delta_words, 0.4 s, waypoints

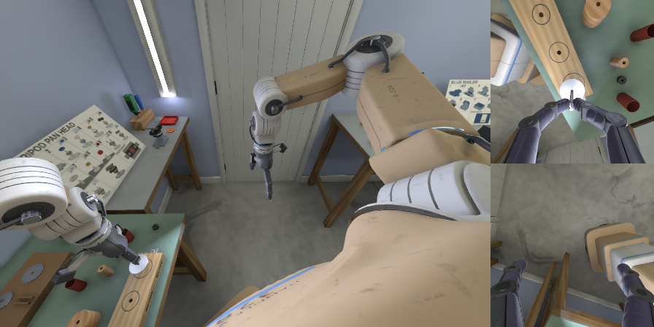R 55 457 394, 0 100 0, 37 0 -93, 126, tips 0 -74 146, 0 74 147. L -311 488 146, -1 100 0, -93 -1 36, 1, tips 0 8 146, 0 -10 146. Base. Camera 615, 0 69 73, 100 0 0

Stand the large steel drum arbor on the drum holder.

R right 0i500500500 L left 2 near 1 close 1t500492496i500512495 B500500500
